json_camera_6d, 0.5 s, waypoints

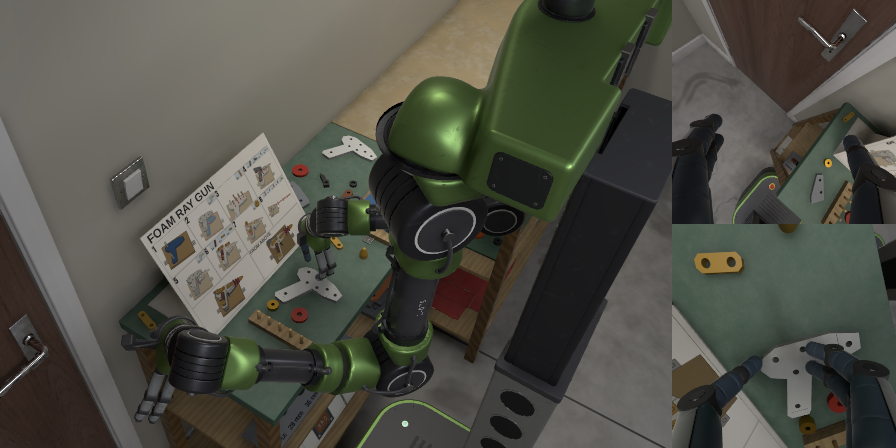R -51 101 1601, -2 70 72, 58 59 -56, 46, tips 0 -32 146, 12 31 146, -12 31 147. L -313 254 1111, -52 53 68, -7 -81 58, 126, tips 0 75 145, 12 -74 147, -12 -74 147. Base. Camera 1281, 3 -68 -73
{"right": {"position": [-0.051, 0.101, 1.601], "rotation": [0.816, -0.404, 0.413, 0.578, 0.593, -0.560], "gripper": 0.046, "thumb": [0.000, -0.032, 0.146], "index": [0.012, 0.031, 0.146], "middle": [-0.012, 0.031, 0.147]}, "left": {"position": [-0.313, 0.254, 1.111], "rotation": [-0.853, -0.252, -0.456, -0.069, -0.812, 0.580], "gripper": 0.126, "thumb": [0.000, 0.075, 0.145], "index": [0.012, -0.074, 0.147], "middle": [-0.012, -0.074, 0.147]}, "base": [0.000, 0.000, 0.000]}

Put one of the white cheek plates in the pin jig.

{"right": {"position": [-0.079, 0.121, 1.574], "rotation": [0.827, -0.393, 0.402, 0.562, 0.601, -0.569], "gripper": 0.046, "thumb": [0.000, -0.033, 0.146], "index": [0.012, 0.031, 0.147], "middle": [-0.012, 0.030, 0.147]}, "left": {"position": [-0.314, 0.254, 1.111], "rotation": [-0.854, -0.252, -0.456, -0.069, -0.812, 0.580], "gripper": 0.126, "thumb": [0.000, 0.075, 0.145], "index": [0.012, -0.074, 0.147], "middle": [-0.012, -0.074, 0.147]}, "base": [0.000, 0.000, 0.000]}
